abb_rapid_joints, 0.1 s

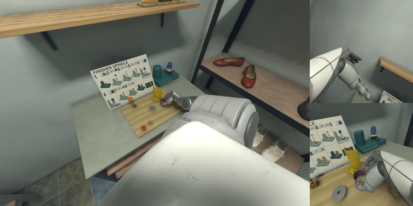R joints -32 17 39 116 -131 46 -140, 365 -519 64, 63 33 -71, 46 -89 0, 25, tips 14 21 134, 17 78 135, 7 48 70, -11 45 62. L joints 58 50 0 140 -128 96 -73, 504 108 562, 48 -77 -43, -88 -42 -23, 104, tips 9 10 133, 25 -112 135, 6 -113 135, -11 -113 131. Torso joints 819. Base. Head -53 50. Camera 99 -61 673, 38 -51 -77, -80 -60 0
T_ROB_R: MoveAbsJ [-32.0,16.7,38.6,115.9,-130.6,45.7,-140.3], vmax, fine, tool0;
T_ROB_R: g_MoveTo 25.4;
T_ROB_R: Set_thumb [13.7,21.0,134.1];
T_ROB_R: Set_index [16.5,77.6,135.5];
T_ROB_R: Set_middle [7.2,47.6,70.0];
T_ROB_R: Set_ring [-10.7,44.9,61.6];
T_ROB_L: MoveAbsJ [58.1,50.0,0.3,140.3,-127.8,95.9,-72.6], vmax, fine, tool0;
T_ROB_L: g_MoveTo 103.7;
T_ROB_L: Set_thumb [8.8,9.9,133.1];
T_ROB_L: Set_index [24.9,-112.5,134.8];
T_ROB_L: Set_middle [6.5,-112.5,135.3];
T_ROB_L: Set_ring [-11.4,-113.3,131.3];
Set_torso [819.2];
Set_base [0.0,0.0,0.0];
Set_head [-52.8,50.4];

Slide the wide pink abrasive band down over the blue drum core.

T_ROB_R: MoveAbsJ [-29.8,20.0,43.0,114.4,-129.8,49.3,-137.9], vmax, fine, tool0;
T_ROB_R: g_MoveTo 10.7;
T_ROB_R: Set_thumb [14.4,28.9,132.8];
T_ROB_R: Set_index [17.2,69.2,133.5];
T_ROB_R: Set_middle [7.2,47.5,68.4];
T_ROB_R: Set_ring [-10.6,45.3,61.1];
T_ROB_L: MoveAbsJ [58.0,50.0,0.2,140.3,-127.9,95.9,-72.6], vmax, fine, tool0;
Set_base [0.1,-0.1,0.0];
